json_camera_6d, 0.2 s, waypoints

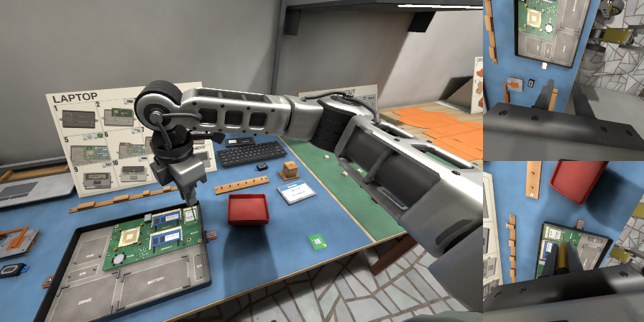R -119 80 393, 0 78 63, 70 45 -56, 16. L -350 136 196, 0 78 63, 30 60 -74, 37. Base. Head -17 39. Camera 424, 0 -78 -63
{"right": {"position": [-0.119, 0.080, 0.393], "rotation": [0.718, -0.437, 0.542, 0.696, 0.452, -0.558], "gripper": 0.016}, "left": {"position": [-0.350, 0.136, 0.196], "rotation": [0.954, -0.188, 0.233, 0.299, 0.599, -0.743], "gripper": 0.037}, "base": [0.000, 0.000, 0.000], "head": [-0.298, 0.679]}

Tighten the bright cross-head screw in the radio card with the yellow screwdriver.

{"right": {"position": [-0.119, 0.078, 0.391], "rotation": [0.469, -0.555, 0.687, 0.883, 0.295, -0.365], "gripper": 0.000}, "left": {"position": [-0.349, 0.136, 0.196], "rotation": [0.954, -0.189, 0.233, 0.299, 0.599, -0.743], "gripper": 0.037}, "base": [0.000, 0.000, 0.000], "head": [-0.297, 0.679]}
